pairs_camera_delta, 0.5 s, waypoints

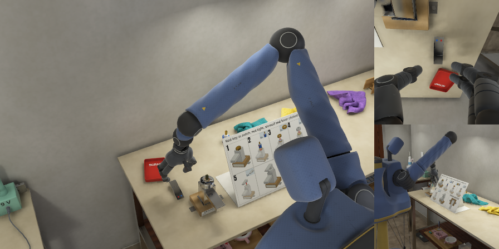R -46 200 1642, -12 60 79, -90 26 -34, 65, tips 0 -45 176, 15 43 178, -15 43 178. Camera 1316, -2 -77 -64

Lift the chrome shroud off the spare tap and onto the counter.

position x=+104 y=-31 z=-109 rotation rx=-11.8 ry=+9.6 rz=-1.1 grip=+1 thumb thumb_x=+0 thumb_y=+0 thumb_z=+1 index index_x=+0 index_y=+0 index_z=+0 middle middle_x=+0 middle_y=+0 middle_z=+0
